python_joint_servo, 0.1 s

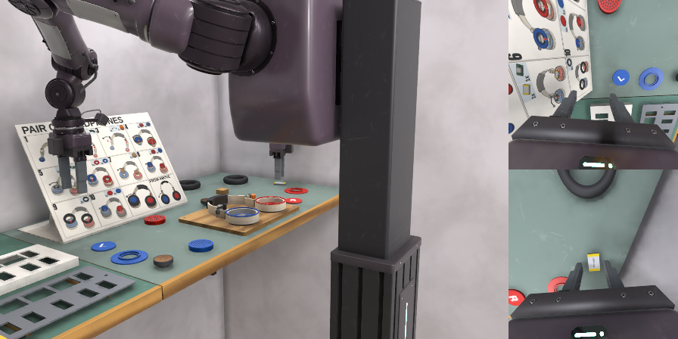R joints 94 72 -120 68 -65 11 -112, 443 -572 36, 0 0 -100, 34 -94 0, 40. L joints 111 25 -127 86 -63 21 -128, 546 158 131, 0 0 -100, -99 14 0, 61. Torso joints 785. Base. Camera -394 803 375, 55 -81 -20, -83 -56 -1
right.servo_j([1.636, 1.257, -2.093, 1.184, -1.139, 0.187, -1.950])
right.gripper.move(0.040)
left.servo_j([1.941, 0.429, -2.224, 1.503, -1.094, 0.365, -2.228])
left.gripper.move(0.061)
torso.move(0.785)
base.move(0.000, 0.000, 0.000)

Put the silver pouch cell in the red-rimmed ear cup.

right.servo_j([1.617, 1.248, -2.094, 1.172, -1.121, 0.194, -1.949])
